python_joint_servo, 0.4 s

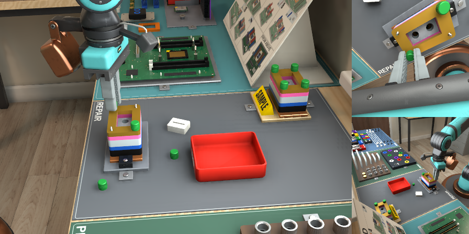R joints -35 -6 119 0 66 -154, 479 290 83, 0 0 -100, 14 -99 0, 14. Camera 851 -328 506, -31 78 -55, 94 35 -3
arm.servo_j([-0.606, -0.099, 2.082, 0.002, 1.155, -2.681])
arm.gripper.move(0.014)

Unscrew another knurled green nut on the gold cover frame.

arm.servo_j([-0.607, -0.098, 2.083, 0.001, 1.153, -2.280])
arm.gripper.move(0.029)
